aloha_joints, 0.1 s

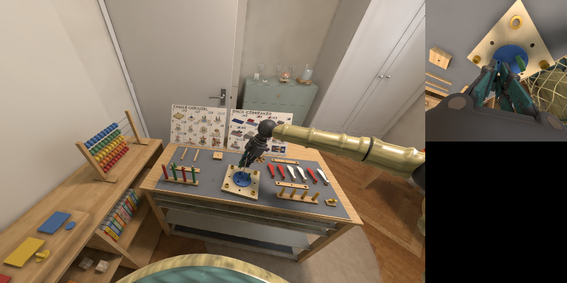R joints 94 34 80 102 107 69 -55, 706 6 130, -14 30 -94, -88 -47 -2, 9. Torso joints 590. Base. Camera 133 23 702, 76 22 -61, 28 -96 0
[1.642, 0.601, 1.401, 1.778, 1.867, 1.212, -0.958, 0.08, 0.590, 0.000, 0.000, 0.000]

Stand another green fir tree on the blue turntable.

[1.631, 0.607, 1.391, 1.779, 1.857, 1.205, -0.967, 0.00, 0.590, 0.000, 0.000, 0.000]
